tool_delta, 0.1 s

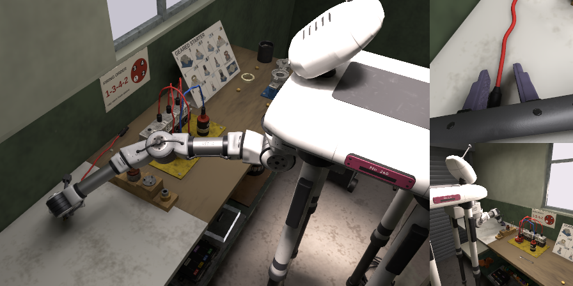R -487 1126 864, -19 76 62, 96 1 29, 36. Base. Camera 1145, 3 68 73, 100 -4 0

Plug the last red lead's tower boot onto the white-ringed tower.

R501500499500500500500 B500500500
